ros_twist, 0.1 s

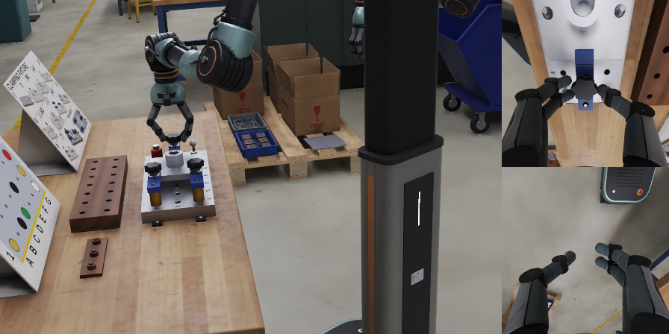R 371 -371 163, 0 0 -100, -8 100 0, 28, tips 0 -23 145, 12 22 146, -12 22 146. L 357 354 81, -1 0 -100, 58 82 -1, 35, tips 0 26 145, 12 -28 147, -12 -24 146. Base. Camera -1220 1243 692, 75 -54 -37, -60 -80 -6

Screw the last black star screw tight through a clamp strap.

right_twist: {linear: {x: 0.000, y: 0.000, z: 0.000}, angular: {x: 0.00, y: 0.00, z: 0.00}}
right_gripper: {position: 0.028}
right_thumb: {thumb_x: 0.000, thumb_y: 0.000, thumb_z: 0.000}
right_index: {index_x: 0.000, index_y: 0.000, index_z: 0.000}
right_middle: {middle_x: 0.000, middle_y: 0.000, middle_z: 0.000}
left_twist: {linear: {x: -0.021, y: -0.013, z: 0.093}, angular: {x: 0.00, y: 0.00, z: 0.00}}
left_gripper: {position: 0.049}
left_thumb: {thumb_x: 0.000, thumb_y: 0.000, thumb_z: 0.000}
left_index: {index_x: 0.000, index_y: 0.000, index_z: 0.000}
left_middle: {middle_x: 0.000, middle_y: -0.022, middle_z: 0.001}
cmd_vel: {linear: {x: 0.000, y: 0.000}, angular: {z: 0.00}}
